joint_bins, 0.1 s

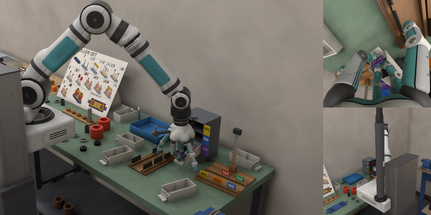R joints 46 35 103 6 38 -52, 450 -386 65, 9 0 -100, 100 3 9, 4, tips 0 -10 145, 89 -29 145, 6 8 148, -5 9 148, -96 -31 142. Torso joints 710. Base. Camera -656 -1261 852, 69 61 -38, 68 -73 4

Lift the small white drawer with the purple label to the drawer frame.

125 129 125 125 132 137 19 128 128 128 128 128 128 128 128 128 128 128 128 128 128 128 128 128 128 128
